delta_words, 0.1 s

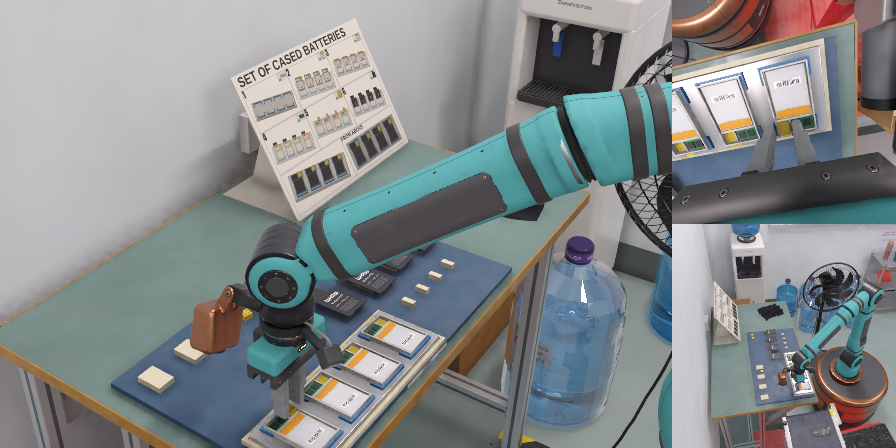R -61 812 846, 0 100 0, -56 0 -83, 23. Camera 863, 0 53 85, 100 0 0

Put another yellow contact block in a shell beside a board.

R left 10 up 14 away 27 ccw 10
